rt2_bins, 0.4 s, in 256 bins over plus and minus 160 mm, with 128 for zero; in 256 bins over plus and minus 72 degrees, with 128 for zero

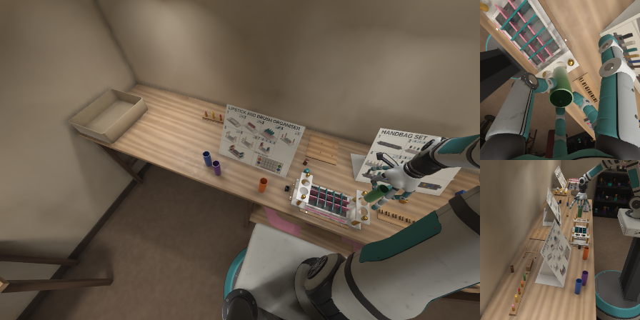R 486 -214 1026, 0 0 -100, -1 -100 0, 35, tips 0 -23 146, 92 -30 144, 16 22 146, -15 22 146, -89 -29 145. Base. Camera 8 211 1676, 52 20 -83, 36 -93 0

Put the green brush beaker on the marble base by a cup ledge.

0 128 128 105 128 127 128 222 128 128 128 128 128 128 128 128 128 128 128 128 128 128 128 128 128 128
